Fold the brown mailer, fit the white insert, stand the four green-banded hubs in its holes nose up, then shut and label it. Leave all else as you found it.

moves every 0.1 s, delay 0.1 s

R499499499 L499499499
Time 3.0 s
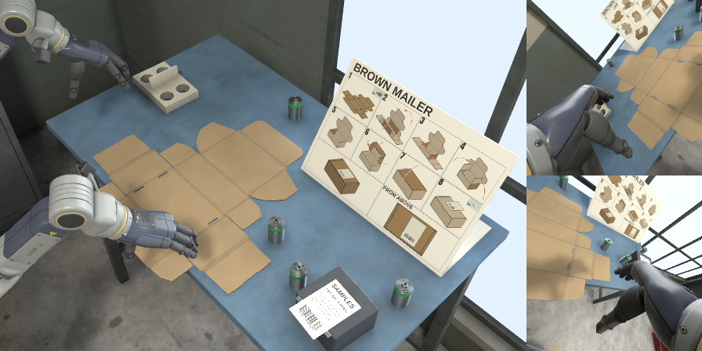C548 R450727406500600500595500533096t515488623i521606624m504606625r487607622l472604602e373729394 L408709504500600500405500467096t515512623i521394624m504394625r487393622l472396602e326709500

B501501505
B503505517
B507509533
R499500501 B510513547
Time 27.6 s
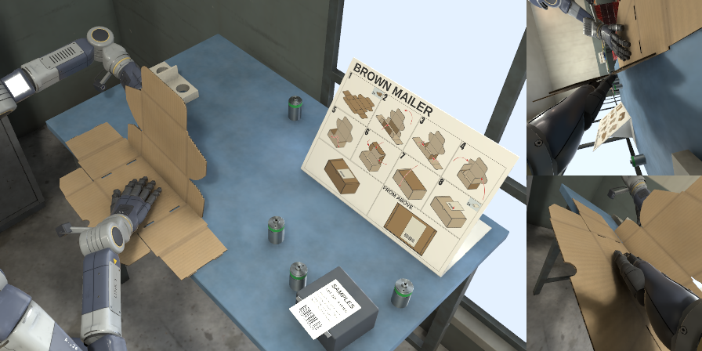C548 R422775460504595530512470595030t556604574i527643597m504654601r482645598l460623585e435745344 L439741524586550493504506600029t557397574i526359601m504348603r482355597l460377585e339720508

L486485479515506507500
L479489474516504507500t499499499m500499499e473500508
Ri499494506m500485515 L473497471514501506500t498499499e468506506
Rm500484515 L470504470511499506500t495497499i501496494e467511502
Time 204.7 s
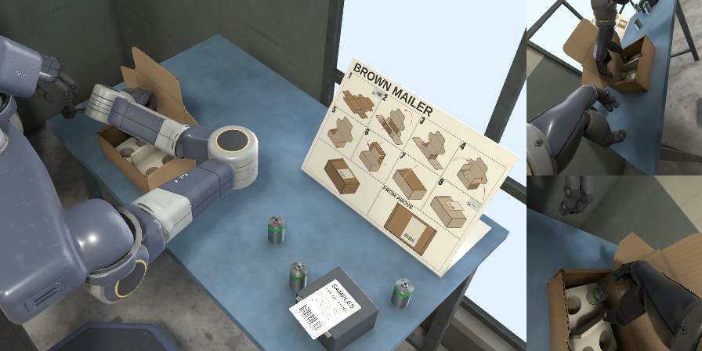C548 R426737502518597515501484599058t515510624i524583625m506583625r490540565l479539558e487692433 L374734525519597515402518512045t515483625i524423625m506423626r490460566l479461560e319744477

R527481449499509499500l500500501e525487476
R534482447500508498500r500500501e529488469
R540483448499507498500e531490461
R544483452499507499500l500501501e532491453
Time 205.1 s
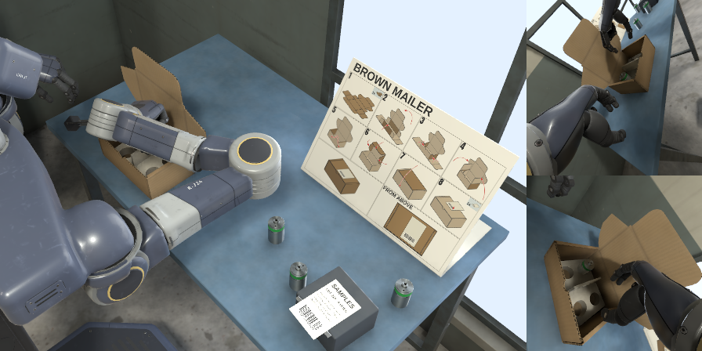C548 R440730483521597513511484598058t515510624i524583625m506583625r490540566l479538559e500687420 L374734525519597515402518512045t515483625i524423625m506423626r490460566l479461560e319744478

R547485455499507499500e530495446
R549485457499506499500e527496437
R552486459499506499500e523500428
R554487460499506499500e515506423
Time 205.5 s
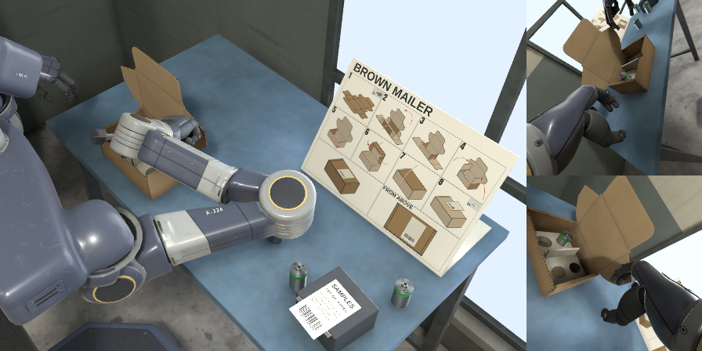C548 R461724464523597511520484597058t515510624i524583625m506583625r490540566l479539560e512686392 L374734525519597515402518512045t515483625i524423625m506423626r490460566l479461560e319745478

R554490461499506499500e508512418
R554492462499506499500e498516419
R554496462499506499500e488521422
R554500461499506499500e479524426
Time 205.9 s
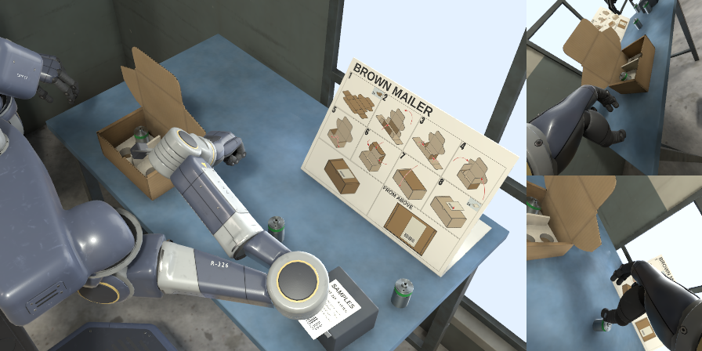C548 R485720447525597508529485595058t515510624i524583625m506583625r490540566l479539560e511693356 L375734525519597515402518512045t515483625i524423625m506423626r490460566l479461560e319744478

R552505460500507499500e471525433
R549511458500507498500e464526440
R543519455499508498500
R537526454499509498500
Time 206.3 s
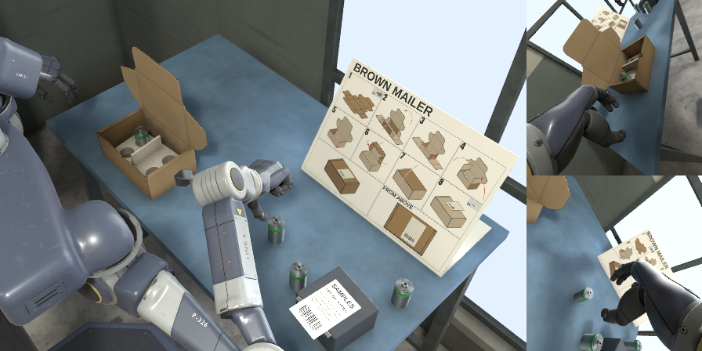C548 R507725429527596504538485591058t515510624i524583625m506583625r490540566l479539560e495705329 L375734525519597515402518512045t515483625i524423625m506423626r490460566l479461560e319744477

R528534455500509498500
R519539460500509498500e448533470
R510534473500508499500e462523482
R503525486499505499500
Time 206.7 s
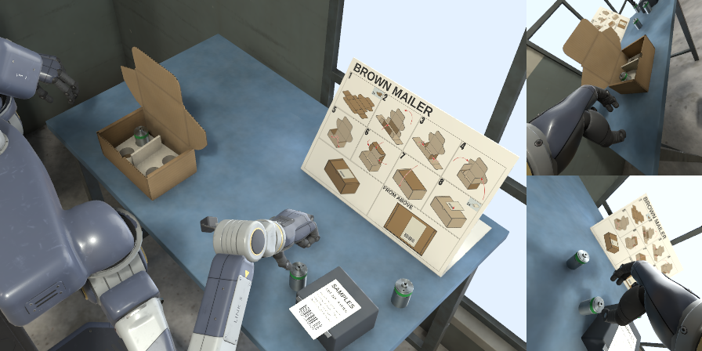C548 R516741412529596501550484585058t515510624i524583625m506583625r490540566l479539560e474719316 L375734524519597515402518512045t515483625i524423625m506423626r490460566l479461560e319744478

R500513495499502499500
hold
hold
hold
hold
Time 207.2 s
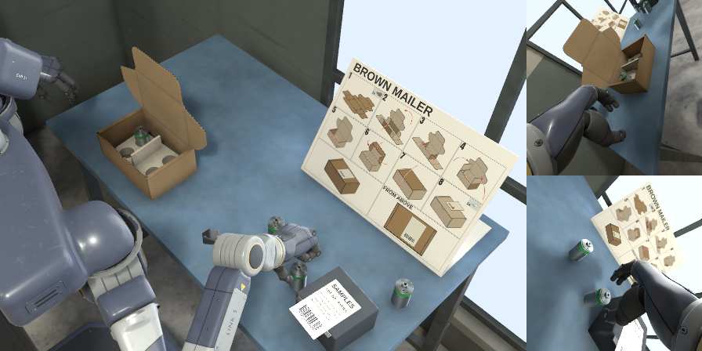C548 R516744411530595500551484585058t515510624i524583625m506583625r490540566l479539560e472721316 L375734525519597515402518512045t515483625i524423625m506423626r490460566l479461560e319744478

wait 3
R500507500t500509500i500491500m500492500
R501514500t500513500i500488500m500488500
R501517499t500512500i500488500m500488500
R500516499t500510500i500488500m500488500
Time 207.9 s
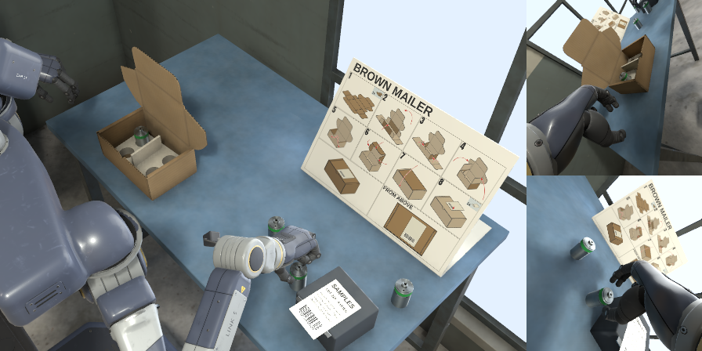C548 R517748412530595500551484585039t515520624i524574625m506574625r490540566l479539560e469724316 L375734525519597515402518512045t515483625i524423625m506423626r490460566l479461560e319745478

R499511499t500508500i500490500m500490500
R499506499t500498500i499500500m501500500
R499504499500501501500t502513497i498494498m500495497r500500499l500500498
Rt504529490i497487495m499488494r500500497
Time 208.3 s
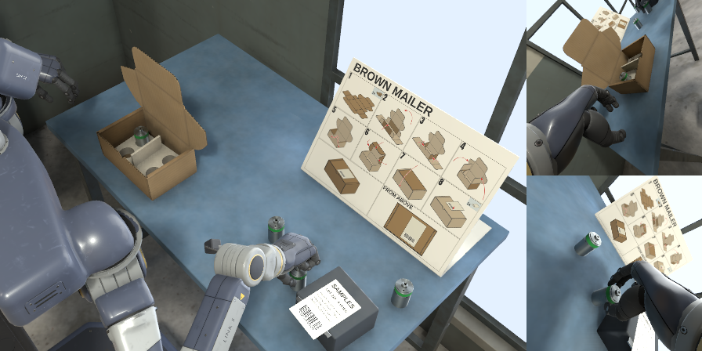C548 R517752411530595500551484584032t514522624i524568626m507568626r490540566l479539560e467727316 L374734525519597515402518512045t515483625i524423625m506423626r490460566l479461560e319744478

R500501500500500500500t506539484i497480493m499481492l501500497
R500500500m499482492r500500497
Rt506538484i497478493m500480492r500500497l501501497
Rt506538484
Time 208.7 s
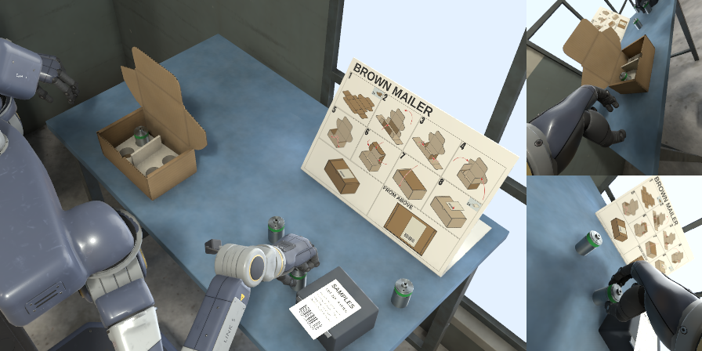C548 R517753411530595499552485584027t514525624i523568625m505567625r490540563l479539557e468727317 L375734525519597515402518512045t515483625i524423625m506423626r490460566l479461560e319745478

Rr500500497l500500498
Ri498478492r500500497l500500498
hold
Rr499501497l500501498
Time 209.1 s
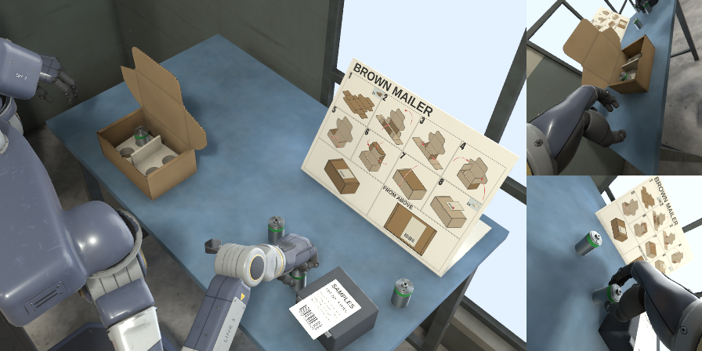C548 R517753411530595499552484584027t515525624i525567625m507567625r491540559l479540554e468727317 L375734525519597515402518512045t515483625i524423625m506423626r490460566l479461560e319745478

hold
hold
R499493499t506539483r500501499l500501499
R499485501500499500500
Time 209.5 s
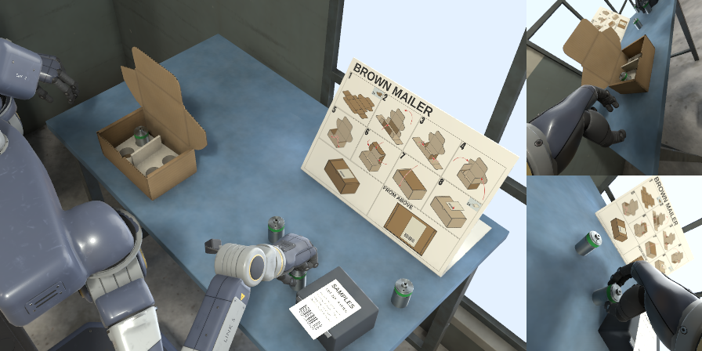C548 R517752411529596499552485584027t515525624i525567625m507567625r490541557l478541552e468726316 L375734525519597515402518512045t515483625i524423625m506423626r490460566l479461560e319745478

R498473510501497499500
R496466520501495498500r500502499e533481510
R491464531501494498500e544480520
R487468539501493498500e548481530
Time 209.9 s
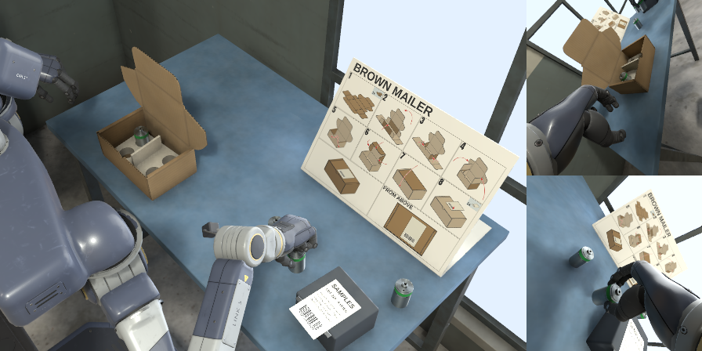C548 R515739420531595502546483587027t515525624i525567625m507566625r490543556l478542551e482719321 L375734525519597515402518512045t515483625i524423625m506423626r490460566l479461560e319744478

R482473543502493498500e547482538
R478475543502494498500e544481543
R473477541501494498500e540480548
R469478539501494498500e535479551
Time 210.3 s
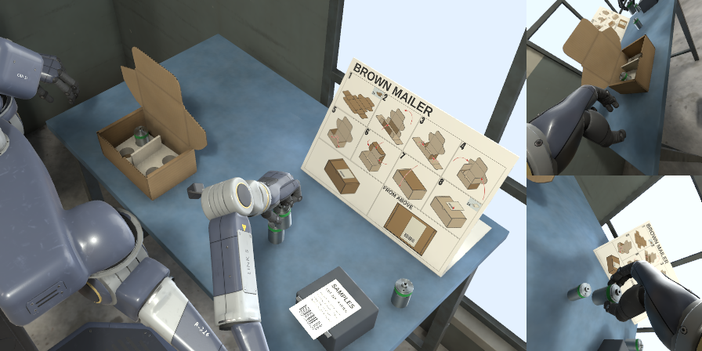C548 R506729439533594507536481591027t515525624i525567625m507566625r490543556l478542551e501711340 L375734525519597515402517512045t515483625i524423625m506423626r490460566l479461560e319744478

R465480536501495498500e530479554
R461482534501495499500e524478557
R458484531501494499500e518479556
R456486528502494498500e511479558
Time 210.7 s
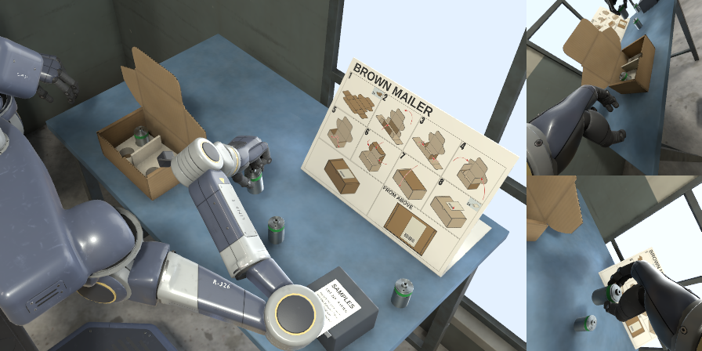C548 R487721456534593512527478594027t516525624i525567625m507566625r490543556l478542551e512701365 L375734525519597515402518512045t515483625i524423625m506423626r490460566l479461560e319744477

R454489525502494498500e505480561 Le500500501
R452492524501494498500e499481562
R452495524501494499500e492483562
R452499523501493499500
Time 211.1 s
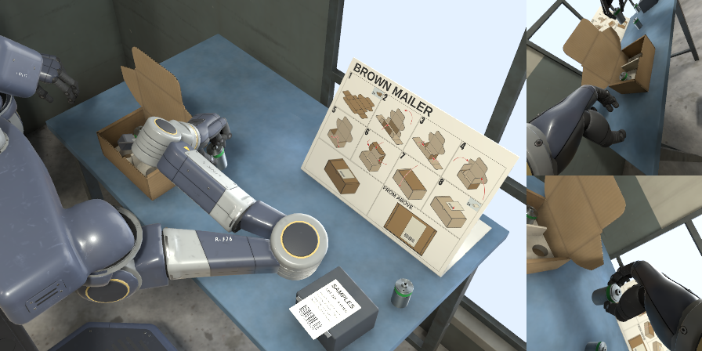C548 R469718467535592516519476595027t516525624i525567625m507566625r490543556l478542551e512693392 L374734525519597515402517512045t515483625i524423625m506423626r490460566l479461560e319744477

R453504524501493498500
R455508526502493498500
R459514529502492498500e478500543
R465519531502491498500e479502534
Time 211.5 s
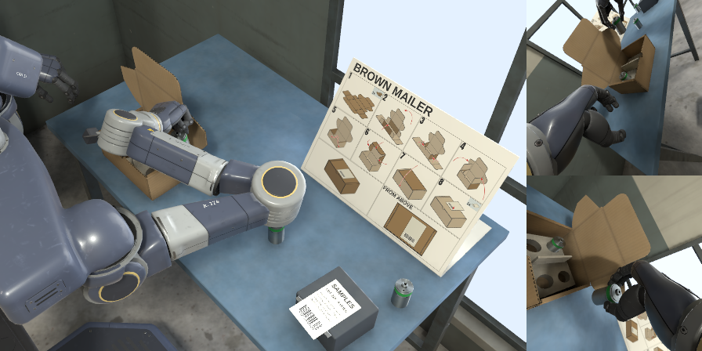C548 R450723479536591521507474596027t516524624i525567625m507566625r490543556l478542551e503691415 L374734525519597515402518512045t515483625i524423625m506423626r490460566l479461560e319744477

R474523532502490498500
R482527530502490498500
R491531520502492499500
R497531510501495499500e500515499
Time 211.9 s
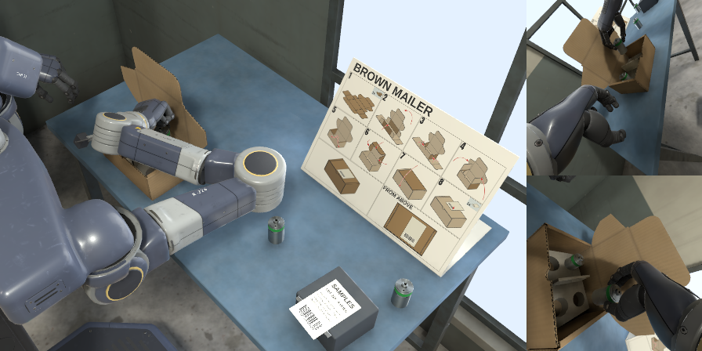C548 R441735492536589528494473596027t516524624i525567625m507566625r490543556l478542551e498697422 L374734525519597515402518512045t515483625i524423625m506423626r490460566l479461560e319744478

R500524503501498500500e500511498
R500516499e500509498
R500508498
hold
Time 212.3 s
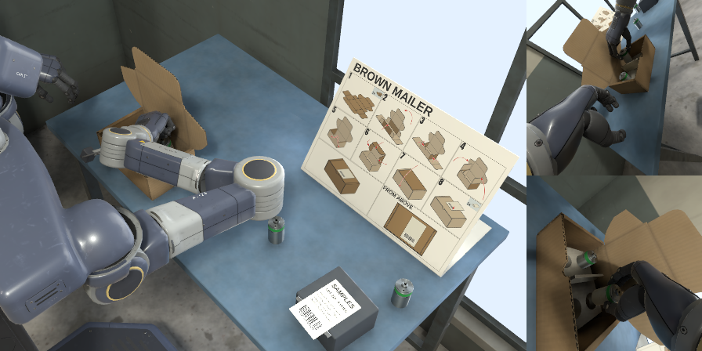C548 R441743494535589529492472596027t516524624i525567625m507566625r490543556l478542551e497701422 L374734525519597515402518512045t515483625i524423625m506423626r490460566l479461560e319744477

hold
R500498498
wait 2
R500498498
hold
R500498498
hold
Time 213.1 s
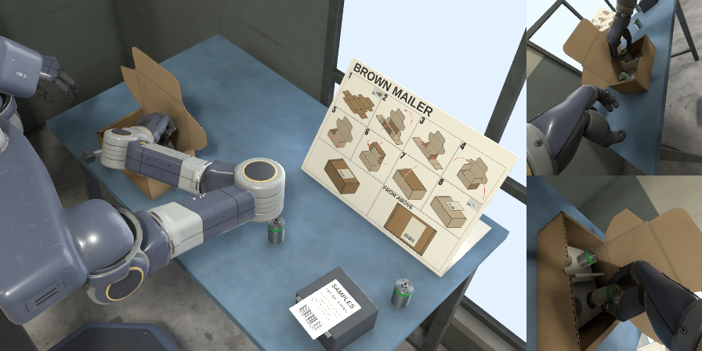C548 R441744493535589529492472596027t516524624i525567625m507566625r490543556l478542551e498701422 L374734525519597515402518512045t515483625i524423625m506423626r490460566l479461560e319744477

R500498498
hold
R500499498499500499500
R500502498
R499503498498500499500t505540482m498482492
R499504498
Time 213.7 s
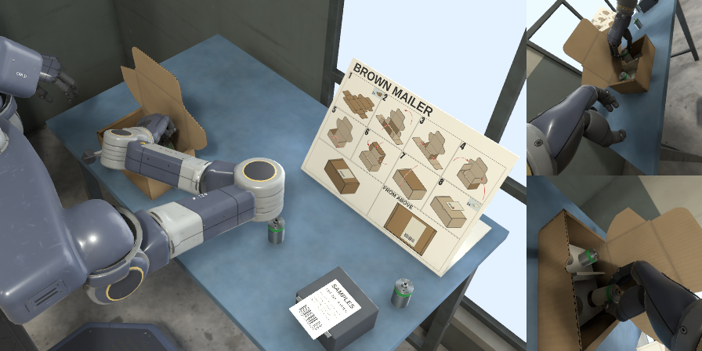C548 R441745493536589527492474596027t516524624i525567625m507566625r490543556l478542551e497701422 L374734525519597515402518512045t515483625i524423625m506423626r490460566l479461560e319744477

R500503499
R499502498
R498500496500500500500
R498500496499500501500
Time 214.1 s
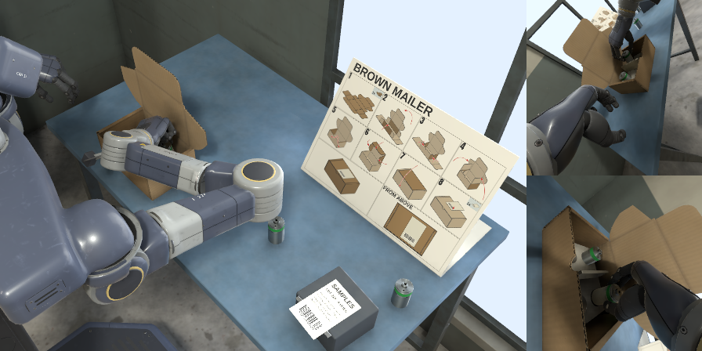C548 R440747493536589527492475596027t517525624i525567625m506566625r490543556l478542551e497702422 L374734525519597515402518512045t515483625i524423625m506423626r490460566l479461560e319744477

R500501498497500503500
R502501501495500505500
R503501502494500506500
R502501502494500505500
